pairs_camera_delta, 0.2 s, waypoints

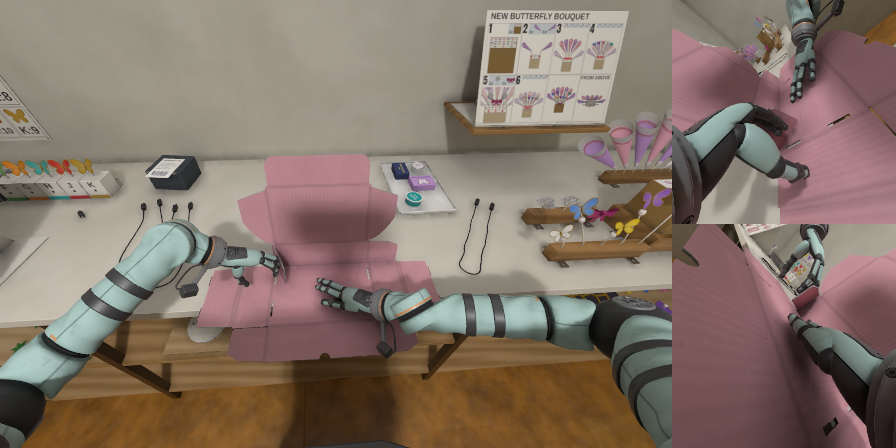R 19 207 623, -26 55 79, -78 -61 17, 25, tips 47 87 62, 23 120 81, 4 129 86. L -176 124 595, 13 67 73, -92 35 -16, 56, tips 13 -5 105, 18 -73 105, 3 -74 105. Base. Camera 1368, 1 -71 -70

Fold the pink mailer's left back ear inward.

R: position x=+2 y=+8 z=+6 rotation rx=-1.9 ry=+1.5 rz=-1.6 grip=-15 thumb thumb_x=+0 thumb_y=+0 thumb_z=+0 index index_x=+1 index_y=-3 index_z=+3 middle middle_x=+0 middle_y=-20 middle_z=+17 | L: position x=+27 y=-8 z=+13 rotation rx=+0.0 ry=-0.4 rz=-1.1 grip=+1 thumb thumb_x=+0 thumb_y=+0 thumb_z=+0 index index_x=+0 index_y=-1 index_z=+0 middle middle_x=+0 middle_y=-1 middle_z=+0 | base forward=+0 left=+0 turn_left=+0.0
